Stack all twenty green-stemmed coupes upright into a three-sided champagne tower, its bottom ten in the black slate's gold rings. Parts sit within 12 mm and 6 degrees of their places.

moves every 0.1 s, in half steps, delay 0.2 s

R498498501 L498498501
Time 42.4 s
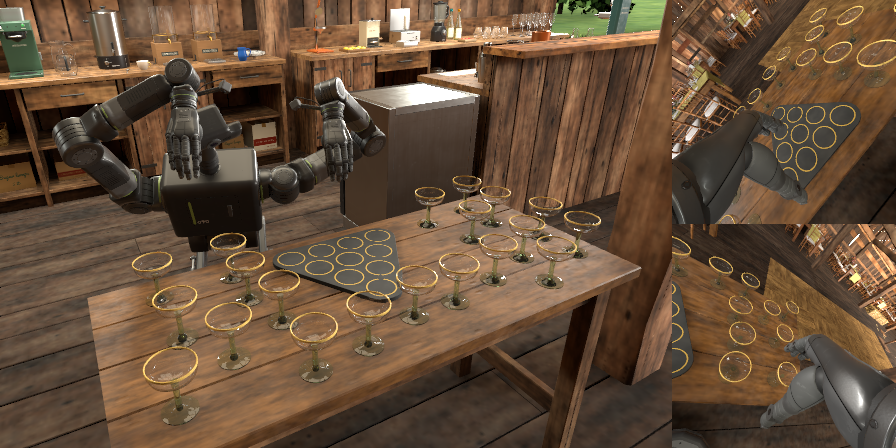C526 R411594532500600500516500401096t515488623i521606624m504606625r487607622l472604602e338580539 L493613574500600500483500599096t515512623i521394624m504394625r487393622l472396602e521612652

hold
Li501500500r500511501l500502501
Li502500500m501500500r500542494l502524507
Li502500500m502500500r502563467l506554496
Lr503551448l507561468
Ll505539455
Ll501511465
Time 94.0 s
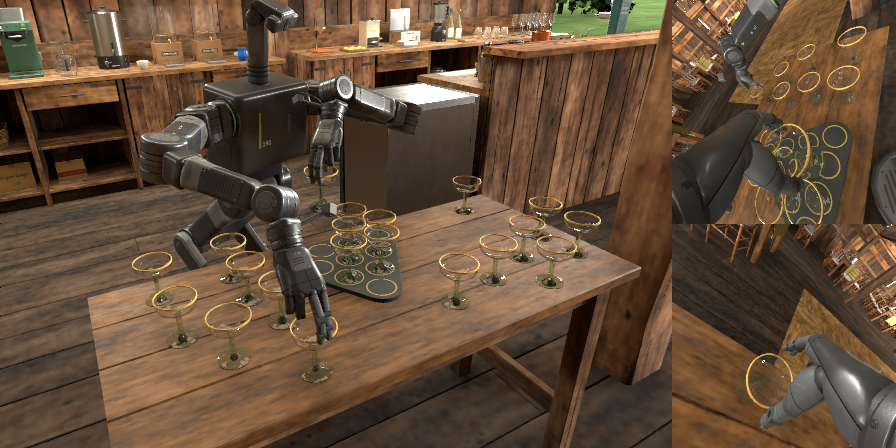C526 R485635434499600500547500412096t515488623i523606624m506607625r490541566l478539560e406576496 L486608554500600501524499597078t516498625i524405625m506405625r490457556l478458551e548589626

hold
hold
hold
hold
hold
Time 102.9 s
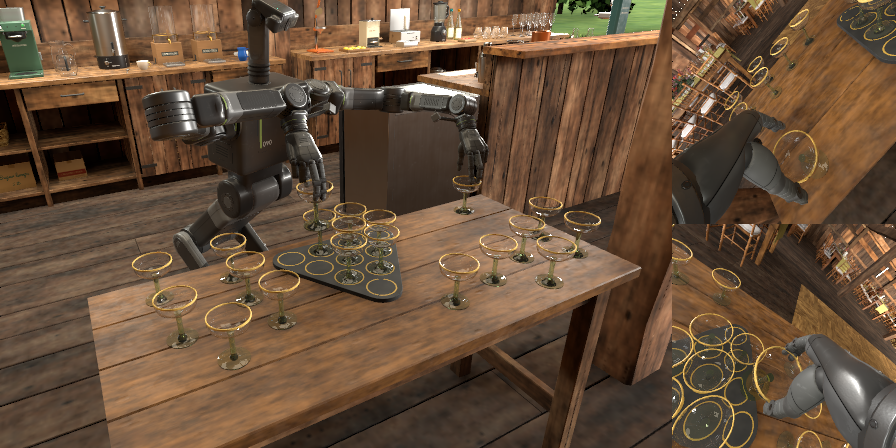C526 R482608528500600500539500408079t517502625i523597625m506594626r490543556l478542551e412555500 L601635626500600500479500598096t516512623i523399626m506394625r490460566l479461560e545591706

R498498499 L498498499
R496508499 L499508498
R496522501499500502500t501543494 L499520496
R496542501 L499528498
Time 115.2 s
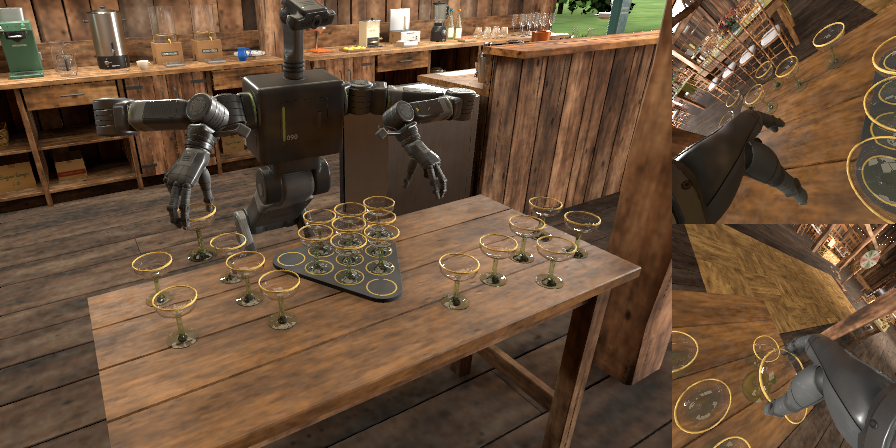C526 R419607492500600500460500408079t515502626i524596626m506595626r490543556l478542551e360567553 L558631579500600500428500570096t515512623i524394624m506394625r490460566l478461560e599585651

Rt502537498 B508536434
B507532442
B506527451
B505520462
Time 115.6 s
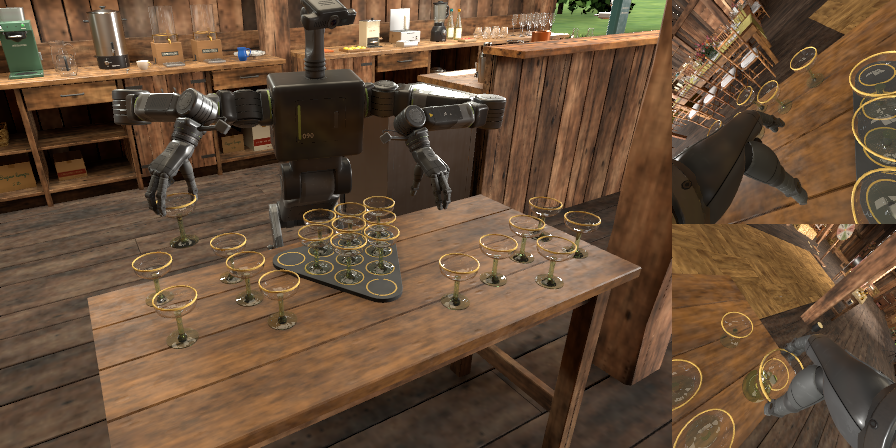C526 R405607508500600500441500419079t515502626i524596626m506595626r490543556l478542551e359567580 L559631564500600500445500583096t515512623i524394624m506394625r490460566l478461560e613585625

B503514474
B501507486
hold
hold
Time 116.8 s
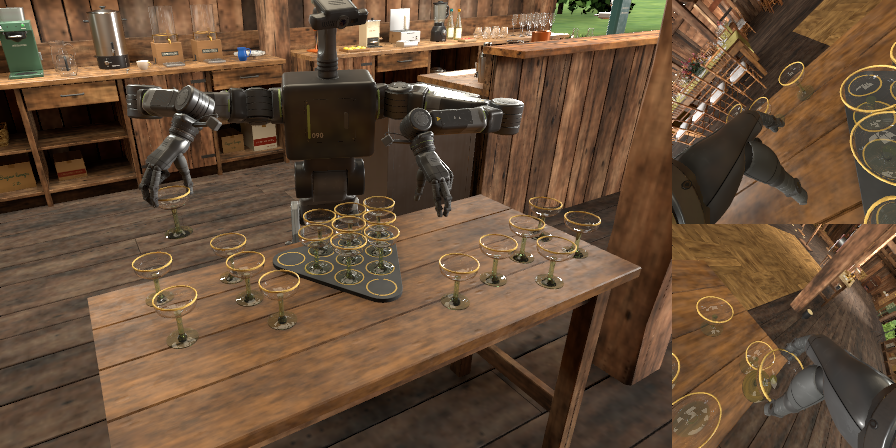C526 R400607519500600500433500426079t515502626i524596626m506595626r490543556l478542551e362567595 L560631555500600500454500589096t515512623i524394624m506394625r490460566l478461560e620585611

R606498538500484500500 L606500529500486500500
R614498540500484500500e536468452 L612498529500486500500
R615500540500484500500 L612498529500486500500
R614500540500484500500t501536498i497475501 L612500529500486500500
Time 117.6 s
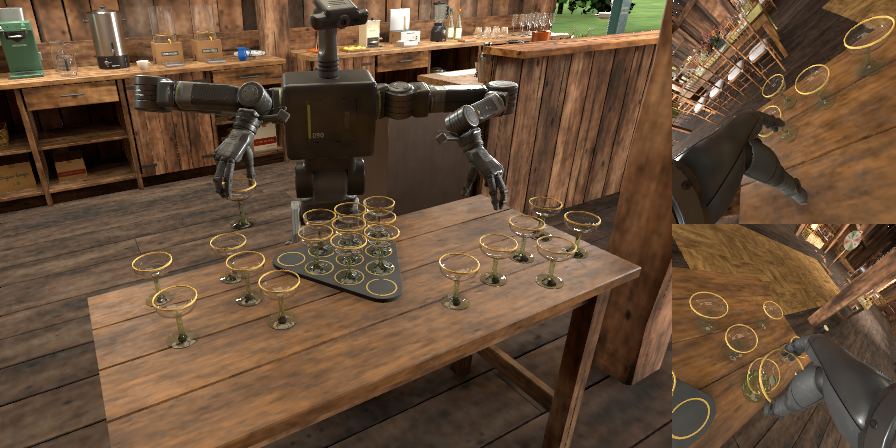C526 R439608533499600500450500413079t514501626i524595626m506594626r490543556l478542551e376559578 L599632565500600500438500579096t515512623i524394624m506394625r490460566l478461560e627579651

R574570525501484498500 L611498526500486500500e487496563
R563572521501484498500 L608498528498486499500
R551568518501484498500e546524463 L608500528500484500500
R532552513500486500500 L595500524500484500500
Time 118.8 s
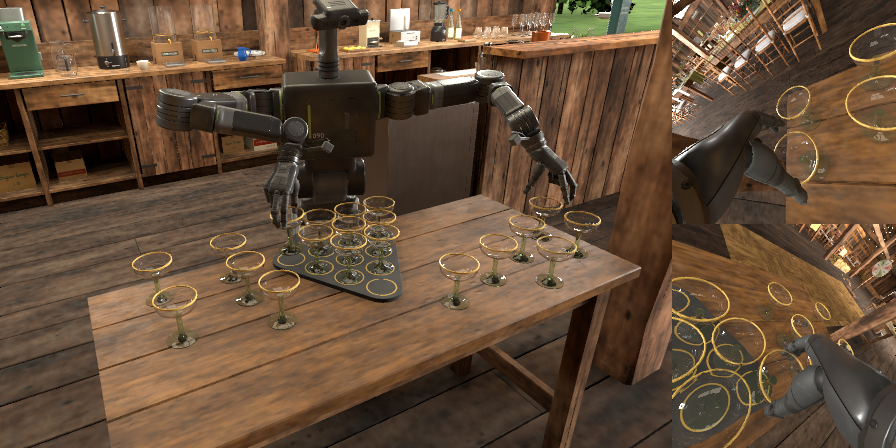C526 R464633542500600500471500404079t514501626i524595626m506594626r490543556l478542551e395566561 L647635578500600500421500561096t515512623i524394624m506394625r490460566l478461560e622575671

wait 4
R494498498 L496496499
L494496498
hold
hold
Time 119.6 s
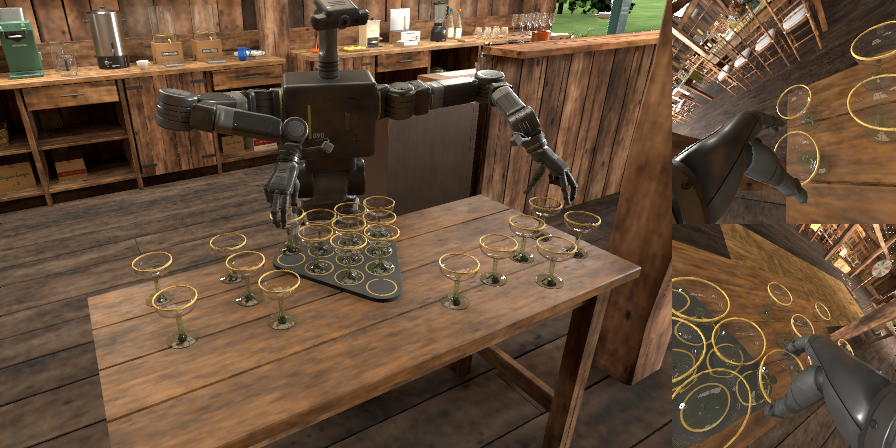C526 R464633542500600500471500404079t514501626i524595626m506594626r490543556l478542551e394566561 L648636578499600500420499561096t515512623i524394624m506394625r490460566l478461560e622575671

hold
R498512501499500502500 L498510501
R497524503499500504500 L496522501501500498500
R497532503500500506500 L495530503
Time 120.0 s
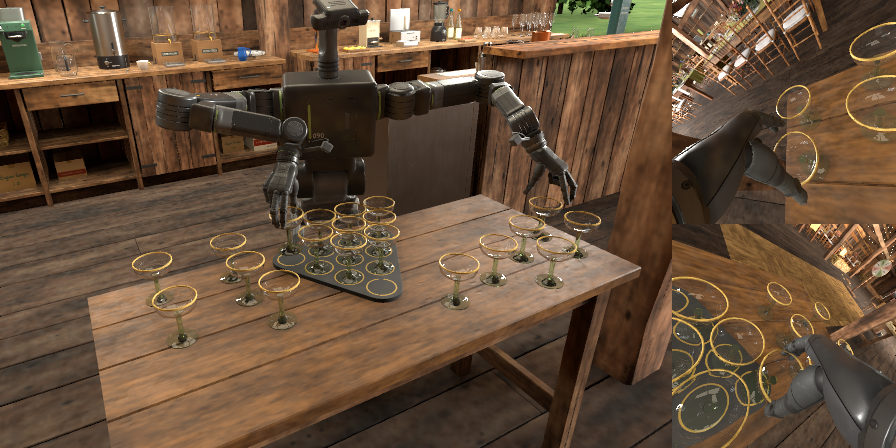C526 R464633542500600500471500404079t514501626i524595626m506594626r490543556l478542551e394566561 L647635577499600500421499561096t515512623i524394624m506394625r490460566l478461560e623575671

R498528501 L496526501
R499522502 L498518501
R498514499499500502500 L500510500
R498504499 L500504500
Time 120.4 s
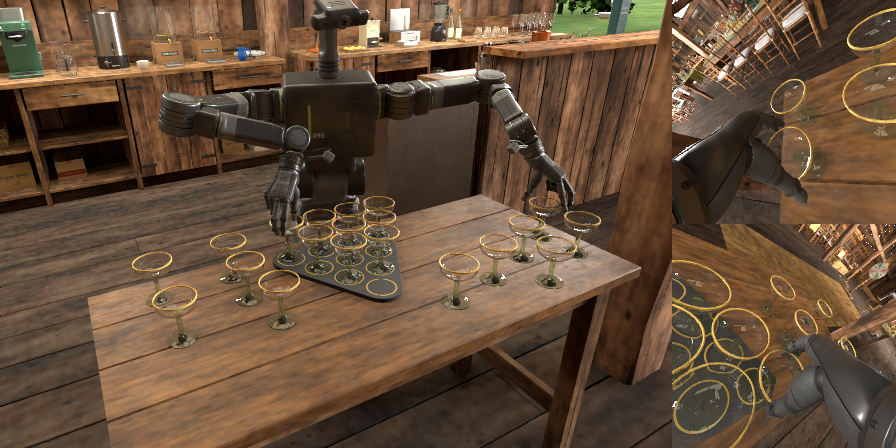C526 R463639542497600500471499404079t514501626i524595626m506594626r490543556l478542551e396569559 L647641578500600500421500561096t515512623i524394624m506394625r490460566l478461560e623575670

L498502499
hold
hold
hold
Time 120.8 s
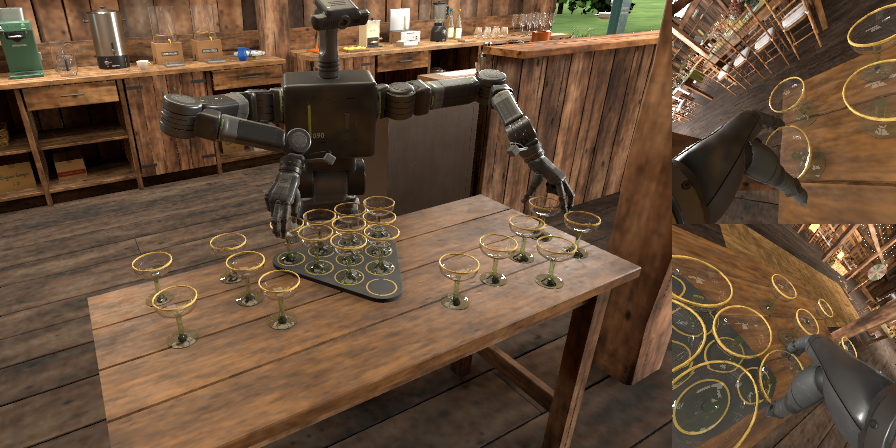C526 R464640542496600499471498404079t514500625i523594626m506594626r490543556l478542551e397570559 L647643578500600500420500561096t515512623i524394624m506394625r490460566l478461560e623575670

R498498499
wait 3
R498500499t501523501i498486501m500488500 Lt500492502i500504501m500505500
R498502501t500504500i500498500m500498500 Lt500487502i500510501m500510500
Rt500499500i500501500m500501500 Lt500486501i500512501m500512500
Rt500499500i500501500m500502500 Lt500501500i500507500m500512500
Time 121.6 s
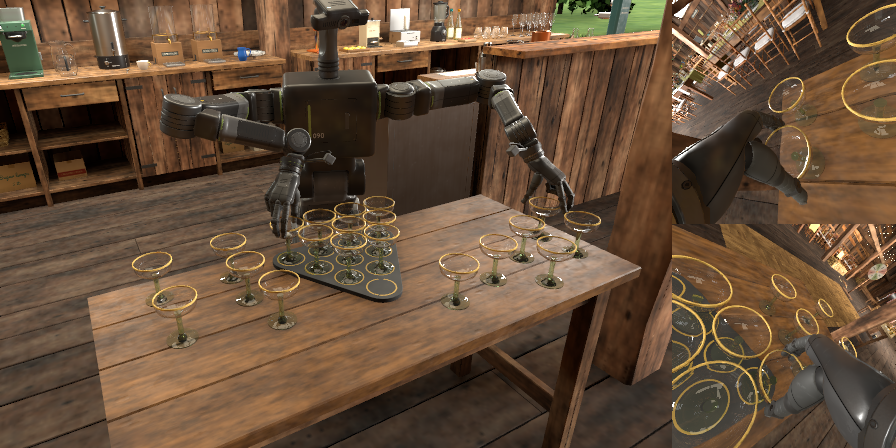C526 R463640542496600500471498404079t514500625i523594626m506594626r490543556l478542551e397569559 L647643578500600500421500561096t515511623i524395625m506395625r490460566l478461560e623575670

Rt500499501i500502501m500502500 Lt500485505i499505502m500506501r500500499l501500499
R498500499501498498500t500499501i500502501m500502500 Lt501466505i499511503m500512500r500500497l501500497
R498498499t501495499i500506499m500509500r500498502l500499502 Lt502451500i499518502m500518499
R498494499t501495498i500506498r500497504l500499503 Lt502457499i498523502m500521498r500500497l501500497
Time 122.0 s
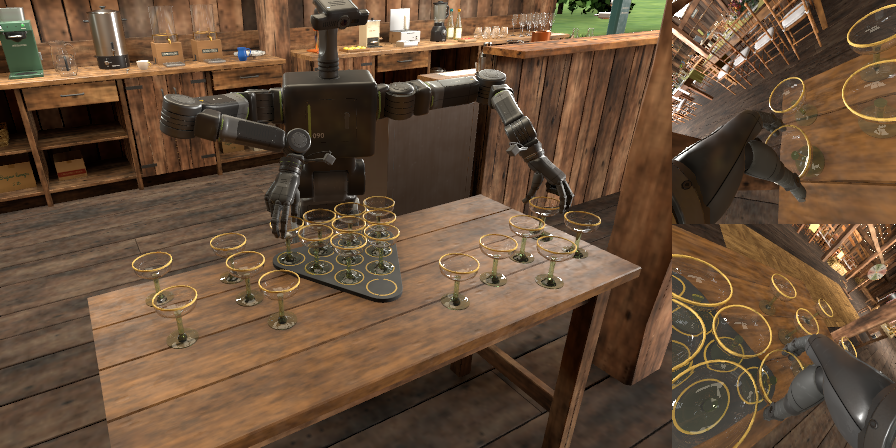C526 R463640542496600499471498404087t514496625i524598626m506596626r490543556l478542551e397570559 L647642578500600500420500561089t515508624i524404625m506404625r490460566l479461560e623575670

R498486499t501494498i499505498m500507499r500498507l501498506 L498496499t501460498i498525502m500523498r500500497l501499497
R498474499i499506498l501499503 L498490499
R495462496t501498500i500504499r500500504 L498478501500506500500r500500497l500500498
R492454490i501502499l500500502 L498466501498512499500t501462498r500499497l500500498
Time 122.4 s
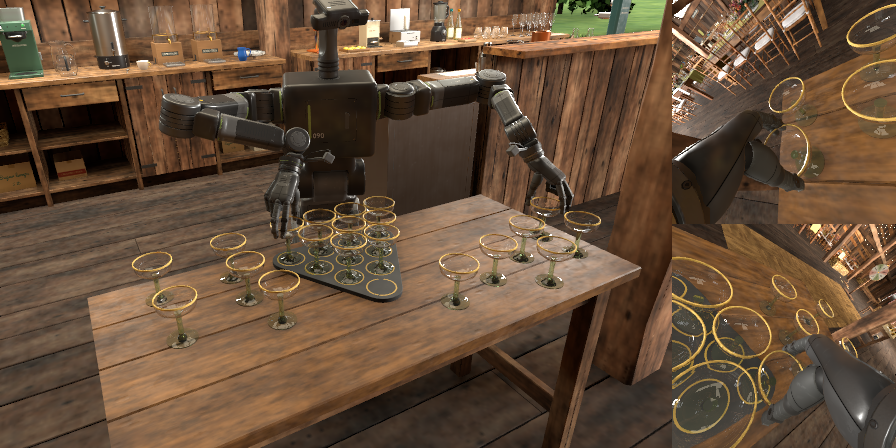C526 R463639542496600500472499404096t514490623i524603625m506605626r490540560l478541554e396569559 L647642578500600500421500561081t516498626i524402626m505403626r490460562l479461556e623575670

R485460473500496500500r500500502 L494450498498520499500
R473472453501490498500r500500502 L487436494500526500500r500499497l500499498
R463486432501482496500l500500502 L471422484500530500500
R456494417501476496500 L455412475500532500500
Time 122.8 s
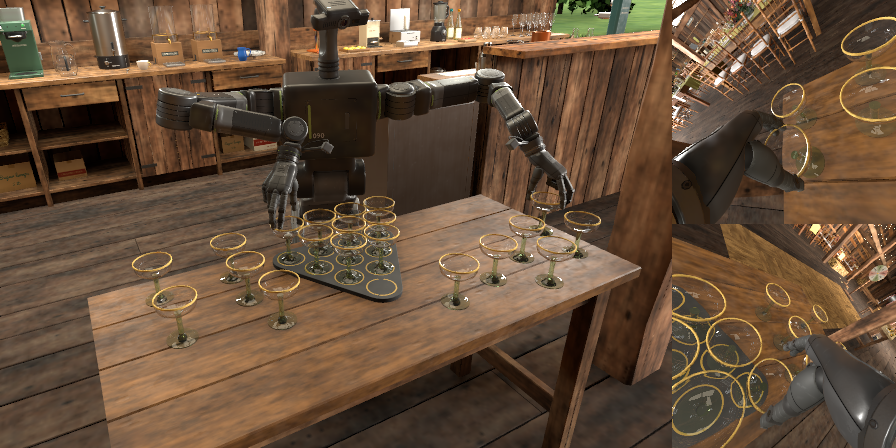C526 R462631540496600500473499404096t515488623i524606624m506606625r490540564l478540557e393565562 L647637578500600500425500566081t515499626i524402626m505403626r490459559l479460553e622574672

R453500408501472496500 L443406468500534500500r500499499l500499499
R452504410501472496500l501499501 L437410466500532500500
R453510408499472496500 L433422463500532500500
R454514412499472498500e478508519 L432438460500532500500
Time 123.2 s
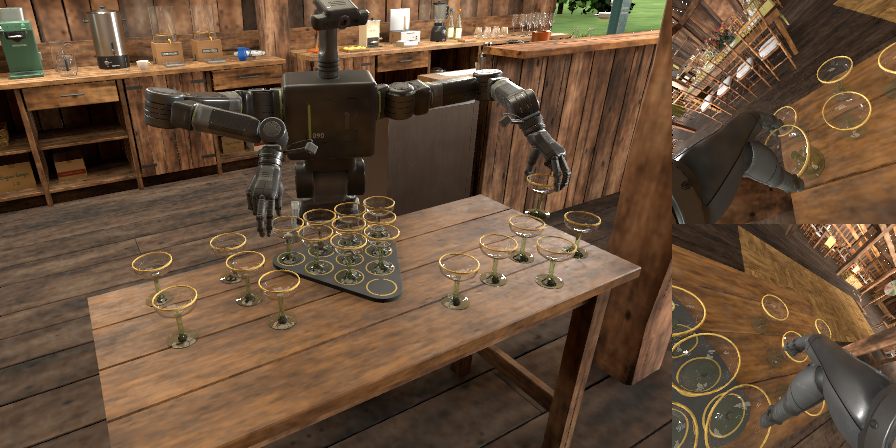C526 R455629525499600501487500401096t516488623i524606624m506606625r490540566l478540559e383566569 L639621573500600500441500581081t515499626i524402626m505403626r490458557l478459551e622574672

R458514420499472498500 L422462453500532500500e515514446
R465514432499472498500 L409478448500532500500e516518436
R474518451498474499500 L399492445500532500500
R482516468498478499500 L398492443500530500500
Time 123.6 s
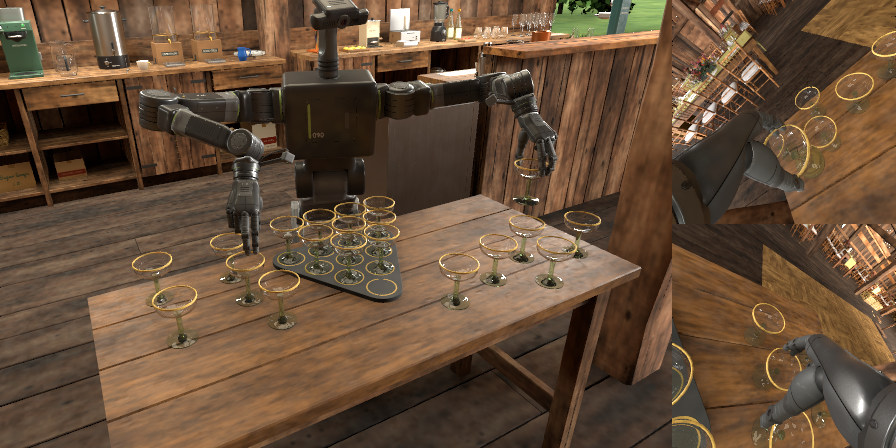C526 R447631507500600501507501400096t516488623i524606624m506606625r490540566l479539560e378568573 L626608565501600500461500592081t515499626i524402626m505403626r490458556l478459551e625575664

R488514482498484499500 L396494442500530500500
R492510492 L396494442499532502500
L396494442499532502500
R500500500500500500500 L398494443500532500500
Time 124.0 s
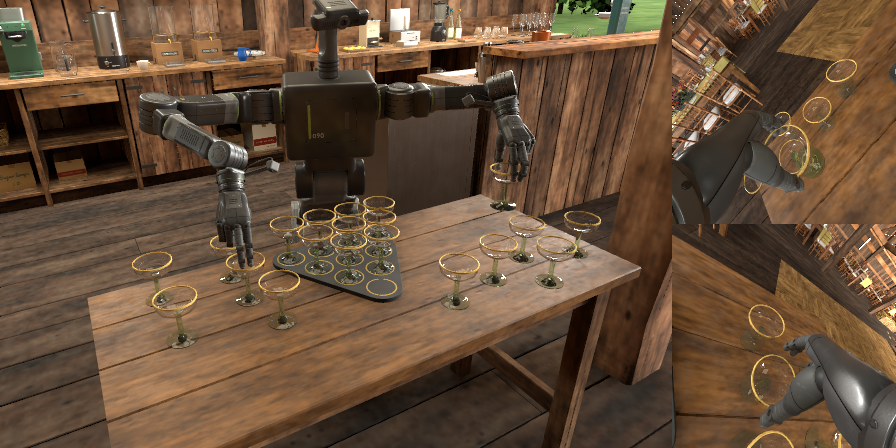C526 R443635499500600501522500403096t516488623i524606624m506606625r490540566l479539560e378571573 L606607553501600500481500598081t515499626i524402626m505403626r490458556l478459551e627578649

L397492445498532499500
R499498502 L397492445498530499500e479502403
L395492444500530500500
L395492444500532500500
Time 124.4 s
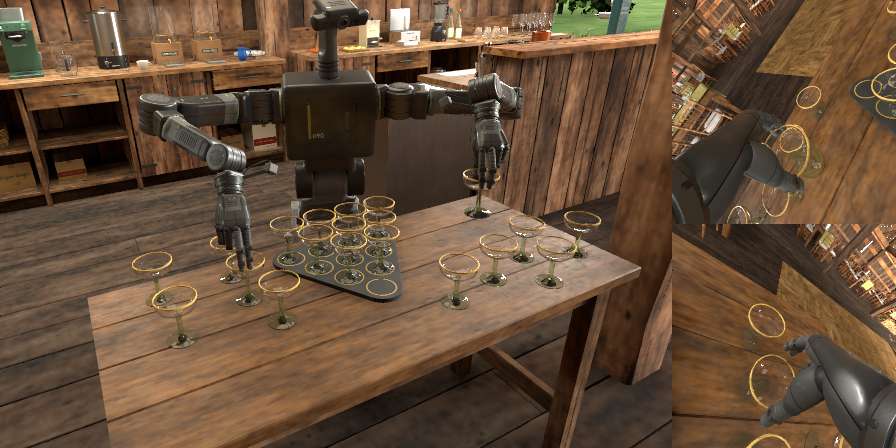C526 R443636498500600501523500403096t516488623i524606624m506606625r490540566l479539560e378571573 L585607541500600500504500600081t515499626i524402626m505403626r490458556l478459551e626581629

L395496444499532502500
L398494443498532501500
L398494443498532499500
L397494445498532499500
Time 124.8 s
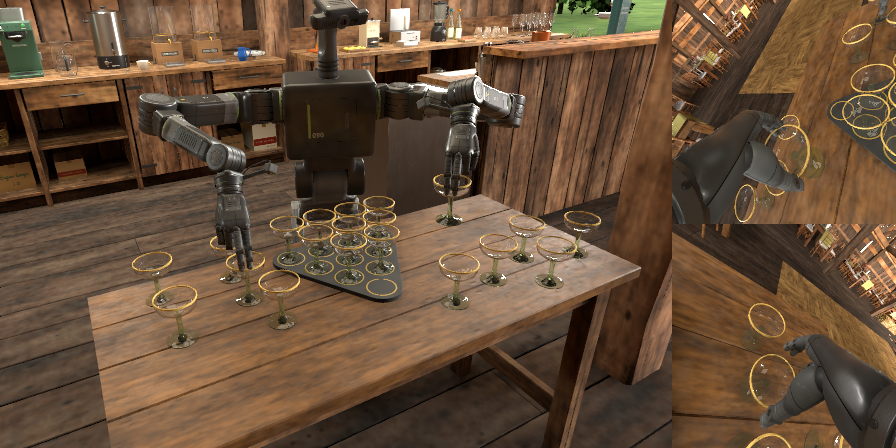C526 R442636498500600501523500403096t516488623i524606624m506606625r490540566l479539560e378571573 L565606529500600501525499597081t515499626i524402626m505403626r490458556l478459551e620582609

L397494445500532500500e434496415
L401496446499532502500t501463498i497525501m501522498r499499499l500499500e432494423
L410502450498530501500
L422506458498530501500
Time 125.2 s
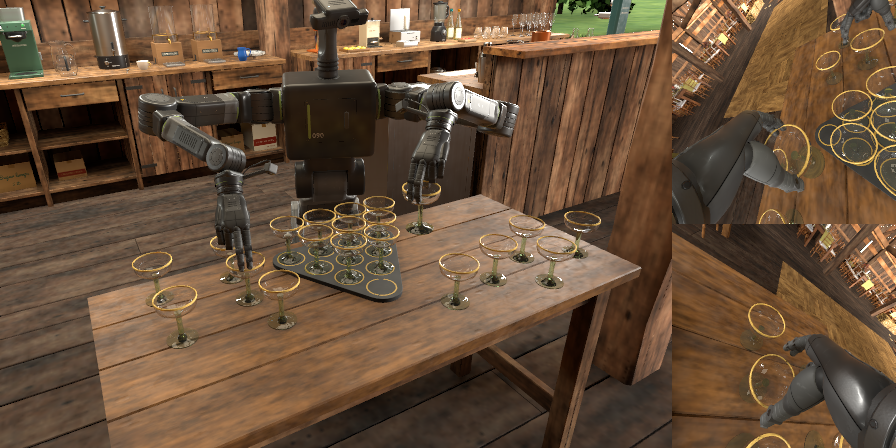C526 R442636498500600501523500403096t516488623i524606624m506606625r490540566l479539560e378571573 L545605517500600501546499589081t515499626i524402626m505403626r490458556l478459551e608582591

L439508466498528499500t501461498i498522501
L454506477500524500500
L471506486500516500500
L484502491498508501500
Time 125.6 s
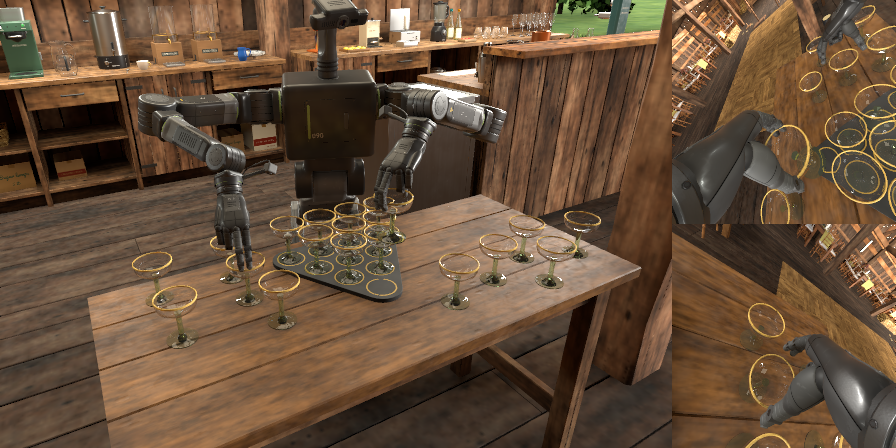C526 R442636498500600501523500403096t516488623i524606624m506606625r490540566l479539560e377571573 L528607507500600500564500577080t515500626i523405626m506404626r490457556l478458551e596582579

L492500498
hold
L501498502500500500500
hold
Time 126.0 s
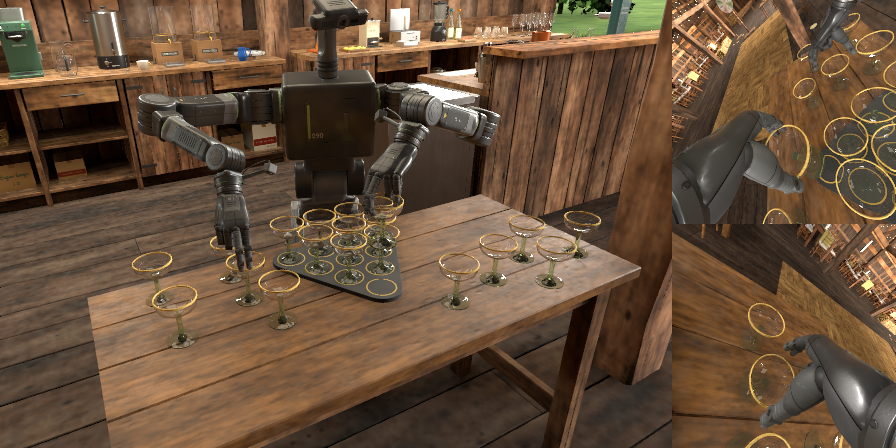C526 R442636498500600500523500403096t516488623i524606624m506606625r490540566l479539560e377571573 L524608504500600500570500572080t514500626i523405626m506404626r490457556l478458551e592583576

hold
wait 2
R503496503 L503496505
R505496504
hold
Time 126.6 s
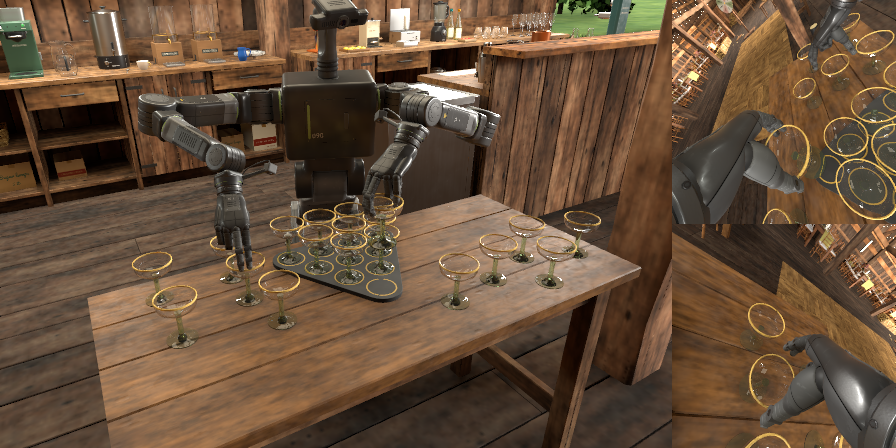C526 R442636498500600501523500403096t516488623i524606624m506606625r490540566l479539560e377571573 L524608504500600500570500572080t514500626i523405626m506404626r490457556l478458551e592583576

hold
hold
hold
R501510502 L503508503
R501522504 L503522505496500501500
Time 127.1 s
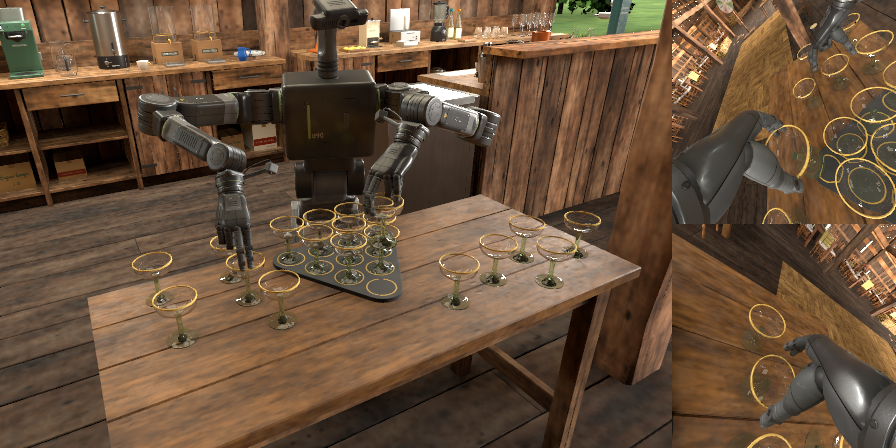C526 R443636499500600501523500403096t516488623i524606624m506606625r490540566l479539560e378571573 L524608505500600500570500572080t514500626i523405626m506404626r490457556l478458551e592583576

R501528504 L503544505
R501524502 L501560504496500501500t502462498
R502518501 L501578504498500499500e509536511
R502512501 L501588504e508538510
